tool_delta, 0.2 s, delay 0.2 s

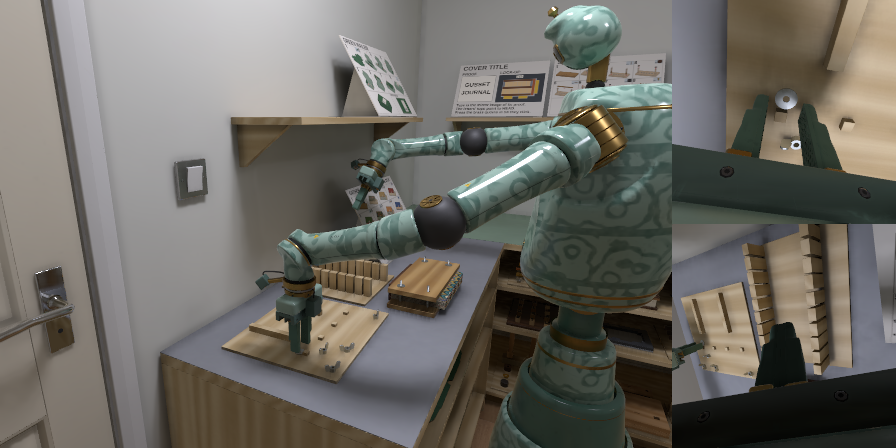R 67 277 1298, -45 84 -30, 33 48 81, 0. L -77 472 791, -1 100 2, 48 -1 88, 30. Base. Camera 507, 0 25 97, 100 0 0

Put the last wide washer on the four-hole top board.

R500500500500500500500 L500501501500501500500 B500500500
